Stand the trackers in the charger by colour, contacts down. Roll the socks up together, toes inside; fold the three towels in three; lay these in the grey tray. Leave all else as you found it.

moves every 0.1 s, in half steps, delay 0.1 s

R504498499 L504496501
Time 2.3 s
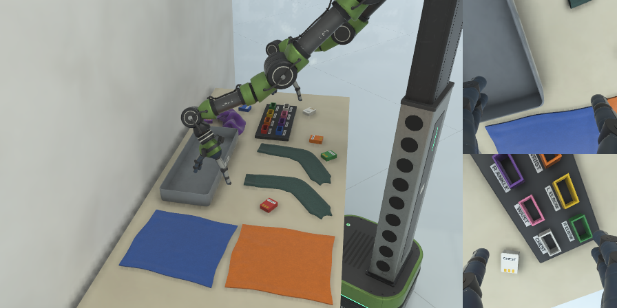C533 R558738739500600500420500560126t500425646i512574647m488574647e616651713 L472738577500600500580500440126t500575645i512426647m488426647e535644593

B502497505
B508488517
B517476533
R502502507 L504496506 B525465548
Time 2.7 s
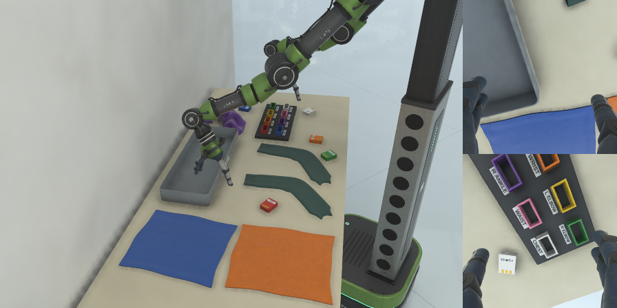C533 R555737739500600501418500557126t500425646i512574647m488574647e615651714 L474738574500600500582500443126t500575645i512426647m488426647e536643593

B531458558
B535454565
B536452568
B535454566
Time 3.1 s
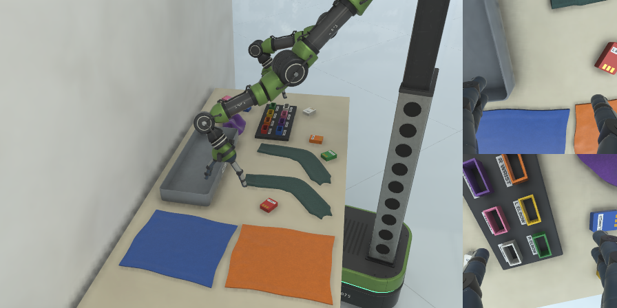C533 R536738745500600500409500541126t500425646i512574647m488574647e600651729 L486738569500600500591500459126t500575645i512426647m488426647e543643597

B531459559
B525467548
B517477534
B508488518
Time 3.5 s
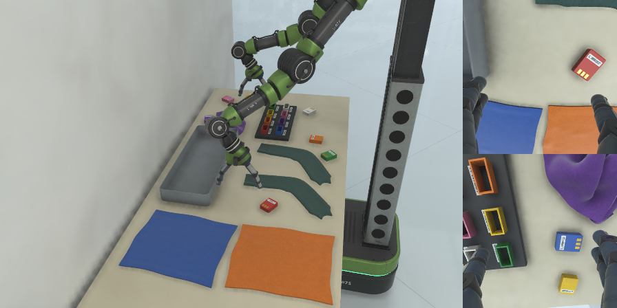C533 R517738745500600500403500525126t500425646i512574647m488574647e583651741 L498738563500600500597500475126t500575645i512426647m488426647e550643601

hold
hold
hold
hold
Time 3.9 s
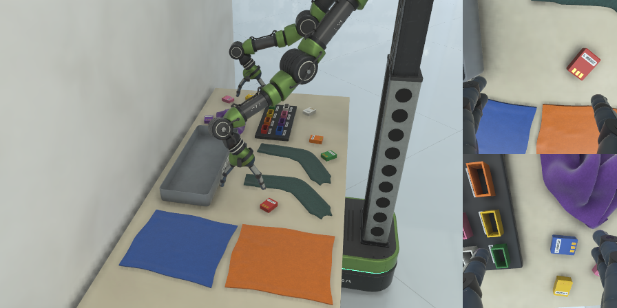C533 R516738744500600500403500523126t500425646i512574647m488574647e580651743 L500738561500600500597500477126t500575645i512426647m488426647e552644601

hold
hold
hold
hold
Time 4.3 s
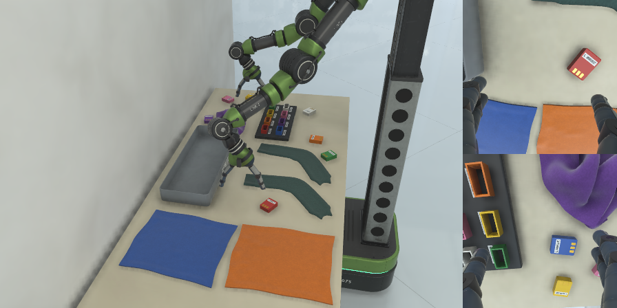C533 R516738745500600500403500524126t500425646i512574647m488574647e579651743 L499738562500600500597500476126t500575645i512426647m488426647e551643601

hold
R502498507502496501500t500505500i500495500m500495500 L508496501t500495500i500505500m500505500
R497500516502492501500t500512500i500488500m500488500 L510496503t500488500i500512500m500512500
R495500523505484504500i500489500m500489500 L515498507t500488500i500512500m500512500
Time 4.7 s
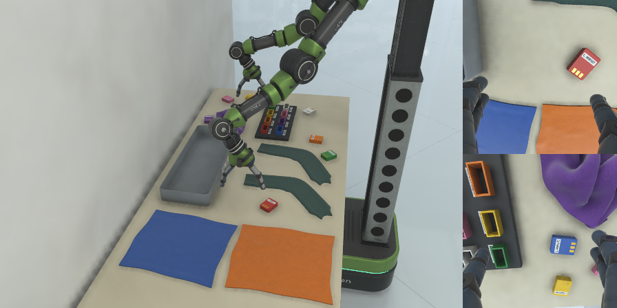C533 R516738745500600501403500523125t500428646i512570647m488570647e580651743 L500738562500600500597500476126t500572646i512429647m488429647e552643601

R493500523507476504500t500511499i500490499m500490499 L521498507t500489500i500511500m500511500
R495502522509468505500t500511499i500490499m500490499 L529498507497502501500t500489500i500511500m500511500
R496502518511464506500t500511500i500489500m500489500 L538500506497504503500t500489500i500511500m500511500
R500502515513460506500t500512500i500488500m500488500 L542500507495506503500t500489500i500511500m500511500
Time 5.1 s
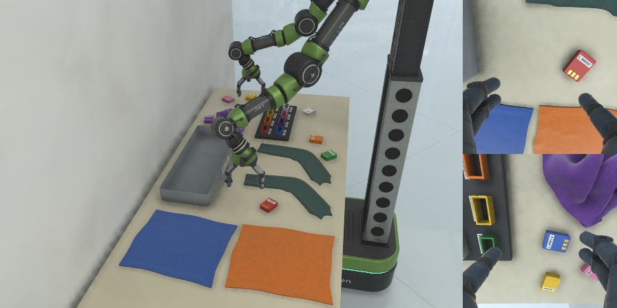C533 R514739749498600504400498509095t500443645i512556646m488556646e579650742 L503738562500600500597500476095t500557646i512445647m488445647e556648603

R500502515513460506500t500513500i500487500m500487500 L544502508492508504500t500489500i500511500m500511500
R500502513513460506500t500512500i500488500m500488500 L545504510491512503500t500489500i500511500m500511500
R498504512513460506500t500504500i500497500m500497500 L547504511490514505500t500494500i500505500m500505500
R498504512515460507500t500514498i500489499m500489499 L545506510487516506500t500492499i500506499m500506499
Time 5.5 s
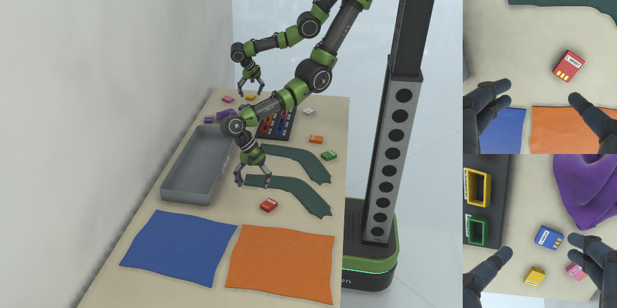C533 R514739751493599510401494486067t500458645i512542647m488542647e581652740 L509739563498600496596501471069t500544646i512457647m488457647e566656608

R501504511515460507500t500503500i500498500m500498500 L543506510487518508500t500498500i500503500m500503500
R501504509512460508500t500515498i500488499m500488499 L541508509487518508500t500492499i500506500m500506500
R501502509512460508500t500497501i500500501m500500501 L537508508485518508500t500480496i500516498m500516498
R501504509512460508500 L534510507485518508500t500495500i500504500m500504500
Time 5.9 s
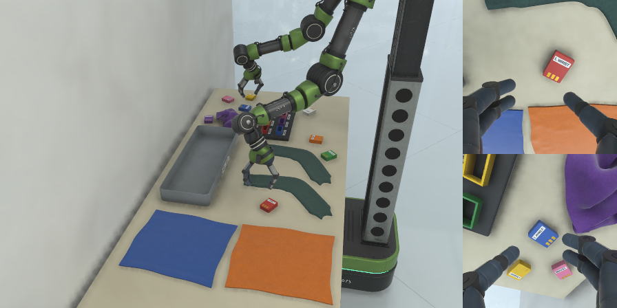C533 R513740752486598515407492463049t500468644i512534646m488534646e586655738 L516740564493599489592503462057t500537645i512463647m488463647e578662615

R501504509513458506500 L529510507485518508500t500505501i500497500m500497500
R499506508513458506500i500502500m500502500 L527510507485518508500t500511502i500493501m500493501
R501506509515460507500 L525510506485518508500
R499506508515460507500 L525512506485518508500
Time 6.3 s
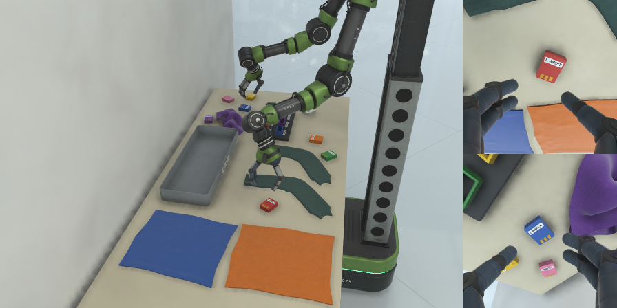C533 R512741754479596517419493442058t500462646i512537647m488537647e592659737 L520742565487598482588503452056t500537646i512464647m488464647e587666620

R501506509513460506500 L525512506487518508500
R501506509512460508500 L523514505487518508500
R501508509512460508500 L522516505485520508500
R501510509512460508500 L522518505485520508500
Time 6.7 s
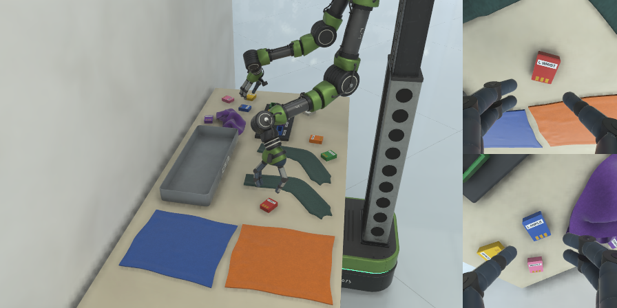C533 R512742755471594519434495425058t500462646i512537647m488537647e598662736 L524745566481595476582502443057t500538646i512463647m488463647e595668624

R499512510513460506500 L519522506485518508500
R501520511513464506500 L517526506487516508500
R498528512511468506500 L513530504489516509500
R501534509 L511530504492512506500
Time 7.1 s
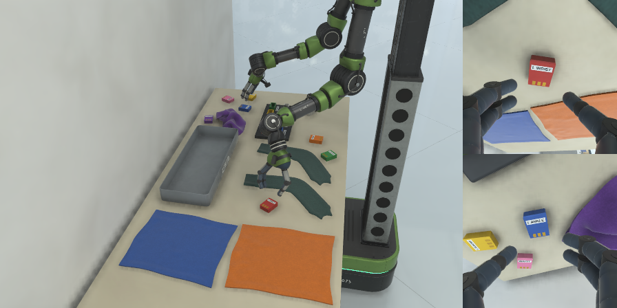C533 R511745757464592518452499412058t500462646i512537647m488537647e604664736 L526748566474592471576501435058t500538646i512463647m488463647e602669627

R500532506 L508524502
R501522504501496503500 L506514502
R501512503
hold
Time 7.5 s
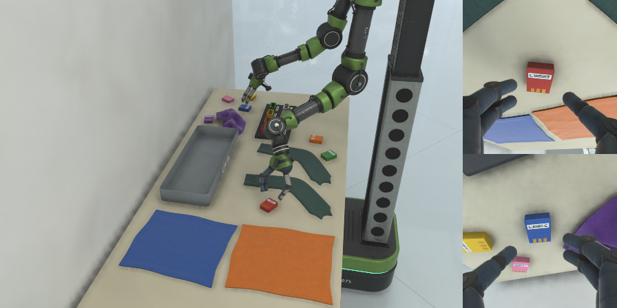C533 R511750758462591517459500409058t500462646i512537647m488537647e604664736 L527752566471591470573500432058t500538646i512463647m488463647e604669628

hold
hold
L502498501
hold
hold
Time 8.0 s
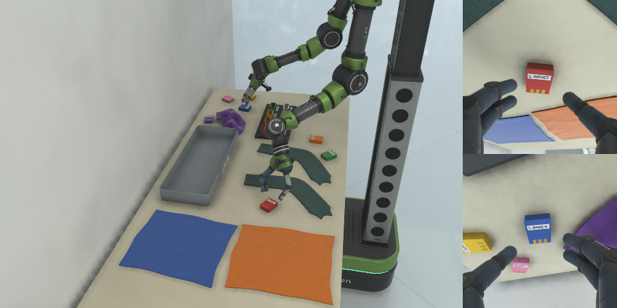C533 R511750758461591517459500409058t500462646i512537647m488537647e605664737 L527752566471591470573500432058t500538646i512463647m488463647e604669628

R501498503
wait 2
R504502501 L502500501
R501510503 L502506501
R501520503 L500514500
R499528504 L498522499497502501500
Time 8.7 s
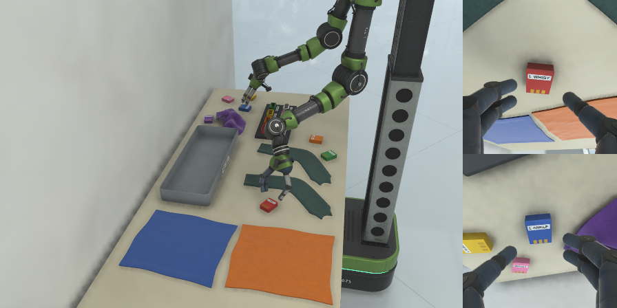C533 R511751758461591517459500409058t500462646i512537647m488537647e604664737 L527753566471591470573500432058t500538646i512463647m488463647e604669628

R499538504 L496530499
R499542504 L496534499
R497544503 L498534499
R499540502 L500532500
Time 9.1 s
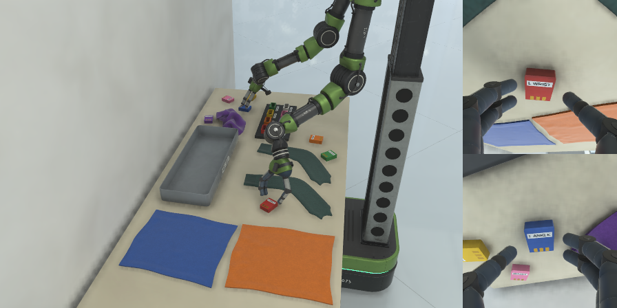C533 R511756758461591517459500409058t500462646i512537647m488537647e600663736 L527757566471590469572500431058t500538646i512463647m488463647e601669627

R499530502 L502526501
R502522501 L500518500
hold
L502502501
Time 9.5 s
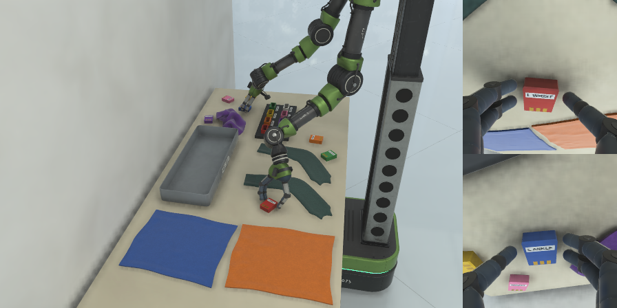C533 R510762759461591517459500409058t500462646i512537647m488537647e594660736 L526762566471590469572500431058t500538646i512463647m488463647e599669626

hold
R504502501
R504502501501500498500
hold
hold
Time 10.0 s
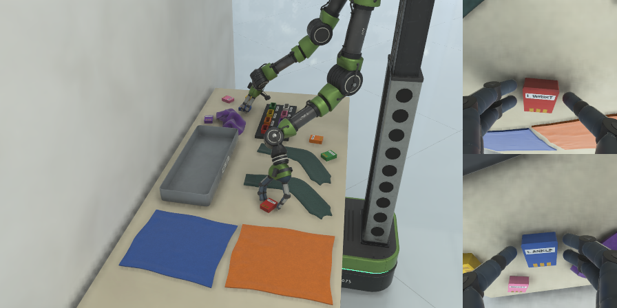C533 R510763759461591517459499409058t500462646i512537646m488537647e593659736 L526762566470590469572500431057t500538646i512463646m488463647e598669626

hold
Rt500505500i500495500m500495500 Lt500495500i500505500m500505500
hold
Rt500505500m500495500 Lt500495500m500505500
Rt500505500i500495500m500495500 Lt500495500i500505500m500505500
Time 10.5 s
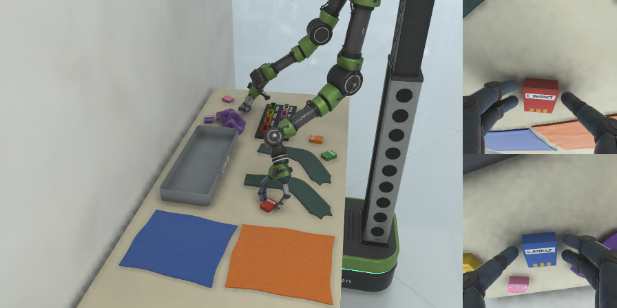C533 R510763759461591517459499409053t500465646i512536646m488534647e593659736 L526762566470590469572500431052t500535646i512465646m488466647e598669626

Rt500505500m500495500 Lt500495500i500505500m500505500
Rt500505500i500495500m500494500 Lt500495500m500505500
Rt500505500m500494500 Lt500494500i500505500m500505500
Rt500506500i500495500m500494500 Lt500494500i500505500m500505500
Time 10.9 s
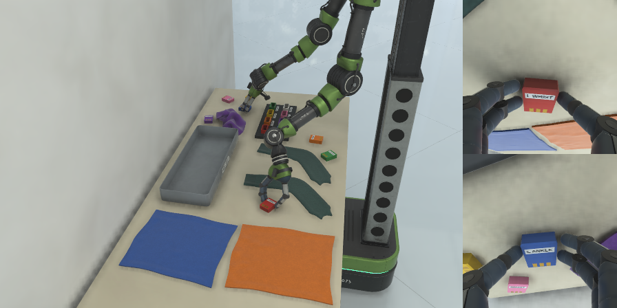C533 R510763758461591517459499409044t500471646i512534646m488528647e593659736 L526762566470590469572501431043t500529646i512467646m488472647e598669626

Rt500500499m500499499 Lt500500499m500501500
Rt500503499i500498500m500496499 L504502501t500501499i500505500
Rt500510497i500495499m500490497 Li500505500m500501499
Rt500517495i500490498m500485496
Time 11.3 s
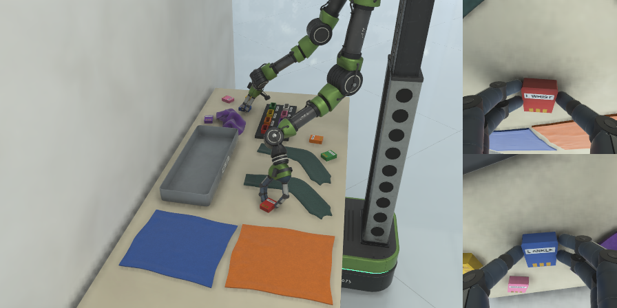C533 R510763759461591517459499409041t500472645i512532646m488528647e593659736 L526762566470590469572500431040t500528645i512470646m488472647e598669626

Rt500518494i500488497m500483495 Li500505500
Ri500490498m500482495 Li500501500
Lt500494499i500504499m500505499
Lt500487497i500509498m500510498
Rt500516495 Lt500482495i500514497m500514497
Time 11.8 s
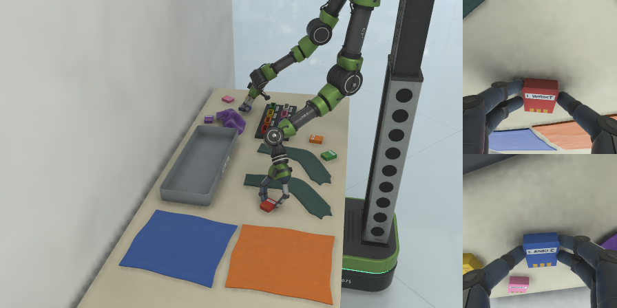C533 R510763759461591517459500409037t500475645i512529646m488528647e593659736 L526762566470590469572501431040t500529645i512472646m488473646e598669626

Lt500484495i500514497
Lt500484495i500515497m500515496
hold
hold
L503490503
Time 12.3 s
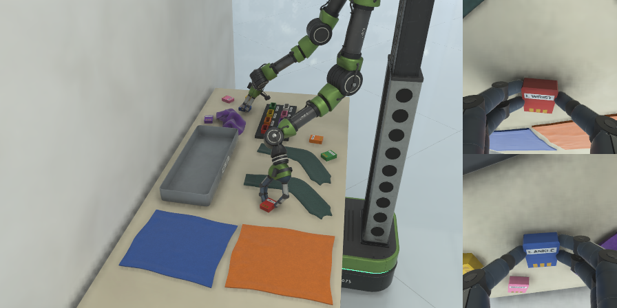C533 R510763759461591517459500409037t500475645i512529646m488528647e592659736 L526762566470590469572500431036t500526645i512472646m488473646e598669626

L499478510
L495458528502498501500t500487496i500512497m500512497
L491442548506496502500t500490497i500511497m500508498
L491438567513488504500m500505499
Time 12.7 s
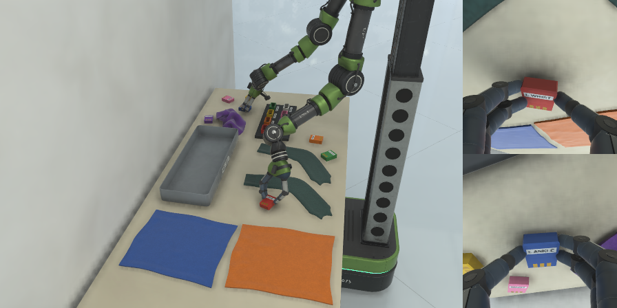C533 R510763759461591517459500409037t500475645i512529646m488528647e593659736 L525759568470590469573501431034t500526645i512472647m488477646e600669627

L493444580523480505500t500489497i500513496
L495454582529474507500t500487497i500515496m500507499
L496462578533472509500t500486496i500516495m500508498
L497468575532472510500t500485495i500517495m500509497
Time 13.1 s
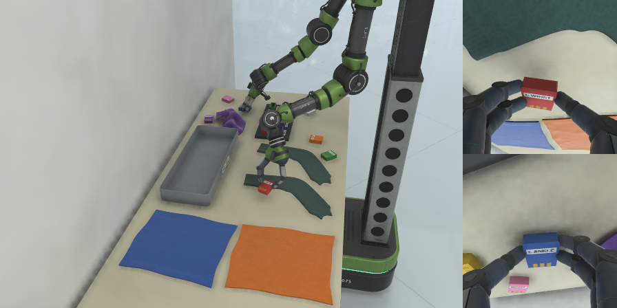C533 R510763759461591517459500409037t500475645i512529646m488528647e593659736 L524750581470593477580511441034t500526645i512472647m488477646e605669629

L498474571532472510500
L501478570535472509500
L499480567535472509500
L500482565535472509500
